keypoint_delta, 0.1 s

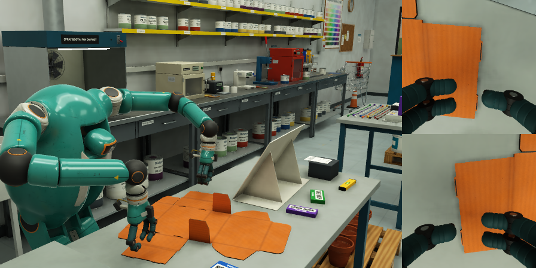R -168 593 1096, 5 99 12, 36 -13 92, 26, tips 0 -22 130, 12 21 131, -12 21 131. L 26 592 1613, -5 99 -12, 35 13 93, 26, tips 0 22 129, 12 -21 130, -12 -21 130. Base. Camera 1438, 0 23 97, 100 -1 0

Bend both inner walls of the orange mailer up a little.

R500526501497501496500499505t500500500i500500500m500500500 L498526498503500507500500499t500500500i500500500m500500500 B500500500
